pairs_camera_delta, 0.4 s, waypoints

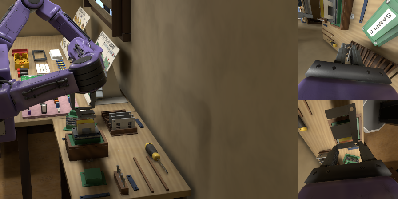R -244 21 1768, -1 93 36, -96 9 -27, 63. L -207 -11 1978, 18 90 -40, -21 43 88, 20. Base. Camera 1591, 2 -94 -35

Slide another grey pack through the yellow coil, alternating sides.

R: position x=-12 y=+47 z=-69 rotation rx=+0.2 ry=-53.3 rz=-20.0 grip=-10 | L: position x=+73 y=+17 z=+14 rotation rx=+35.8 ry=-2.9 rz=+9.3
